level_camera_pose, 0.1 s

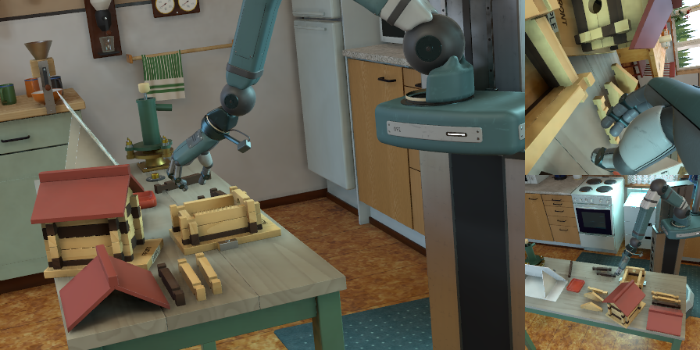R -207 442 1765, -9 86 51, -97 3 -22, 26, tips 15 27 124, 24 67 125, 7 67 125. Base. Camera 550, -3 24 97, 99 11 0
R448610691491586551403503478026t500500500i500500500m500500500 B500500500

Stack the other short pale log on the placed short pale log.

R434614698495588548402506480026
